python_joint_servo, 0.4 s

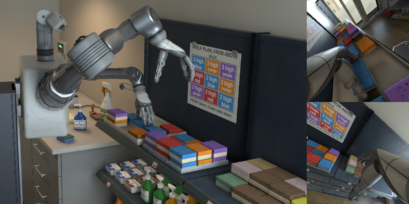R joints 143 102 -107 140 98 -77 64, 465 -313 417, 0 0 -100, 100 0 0, 104, tips 9 -10 133, 25 112 135, 7 113 135, -11 113 131. L joints 32 73 -30 104 107 -71 -53, 560 376 53, 0 0 -100, -16 99 0, 104, tips 9 12 132, 25 -113 135, 7 -114 135, -11 -114 131. Torso joints 921. Base. Camera -84 -1800 733, 30 92 -25, 95 -30 3
right.servo_j([2.500, 1.786, -1.859, 2.439, 1.703, -1.343, 1.115])
right.gripper.move(0.104)
right.move_thumb(0.009, -0.010, 0.133)
right.move_index(0.025, 0.112, 0.135)
right.move_middle(0.007, 0.113, 0.135)
right.move_ring(-0.011, 0.113, 0.131)
left.servo_j([0.557, 1.268, -0.517, 1.818, 1.873, -1.234, -0.929])
left.gripper.move(0.104)
left.move_thumb(0.009, 0.012, 0.132)
left.move_index(0.025, -0.113, 0.135)
left.move_middle(0.007, -0.114, 0.135)
left.move_ring(-0.011, -0.114, 0.131)
torso.move(0.921)
base.move(0.000, 0.000, 0.000)

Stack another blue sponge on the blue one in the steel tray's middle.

right.servo_j([2.501, 1.783, -1.858, 2.434, 1.707, -1.344, 1.114])
left.servo_j([0.545, 1.249, -0.544, 1.800, 1.852, -1.207, -0.953])
left.move_thumb(0.009, 0.011, 0.132)
left.move_index(0.025, -0.111, 0.135)
left.move_middle(0.007, -0.108, 0.135)
left.move_ring(-0.011, -0.108, 0.131)
torso.move(0.919)
